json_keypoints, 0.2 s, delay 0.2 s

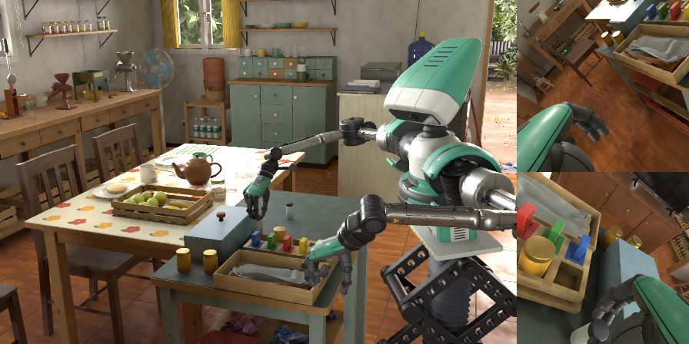R 546 -292 892, 0 0 -100, 65 76 0, 20, tips 15 28 124, 24 63 126, 6 64 125, -10 42 57, -22 42 51. L 412 417 1003, 0 -1 -100, -78 63 0, 57, tips 15 -11 124, 24 -83 125, 6 -83 125, -10 -40 66, -22 -39 59. Base. Camera 590 1484 1594, -2 -96 -29, -100 3 -2
{"right": {"points": [545.9, -291.7, 1011.9, 533.4, -307.1, 891.9, 559.3, -276.7, 891.9], "thumb": [15.5, 28.4, 124.3], "index": [23.6, 62.5, 125.7], "middle": [6.5, 64.1, 125.2], "ring": [-10.1, 41.9, 56.6], "little": [-21.7, 41.5, 51.1]}, "left": {"points": [413.1, 417.6, 1122.7, 382.5, 440.7, 1002.7, 442.4, 392.7, 1002.8], "thumb": [14.6, -11.0, 124.3], "index": [23.8, -82.6, 125.3], "middle": [6.4, -82.9, 125.4], "ring": [-9.8, -40.0, 66.1], "little": [-21.6, -38.7, 59.2]}, "base": [0.0, 0.0, 0.000]}

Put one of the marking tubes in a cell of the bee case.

{"right": {"points": [516.7, -276.3, 1054.4, 508.0, -285.0, 934.4, 526.6, -268.1, 934.5], "thumb": [16.2, 38.2, 121.8], "index": [22.7, 57.7, 124.4], "middle": [6.3, 58.4, 123.3], "ring": [-10.5, 42.2, 56.4], "little": [-21.4, 41.7, 50.5]}, "left": {"points": [412.9, 417.7, 1122.8, 382.3, 440.9, 1002.8, 442.5, 392.7, 1002.9], "thumb": [14.8, -11.5, 124.3], "index": [23.8, -82.8, 125.3], "middle": [6.4, -83.1, 125.4], "ring": [-9.9, -40.1, 65.7], "little": [-21.1, -38.8, 58.5]}, "base": [0.0, -0.1, 0.001]}
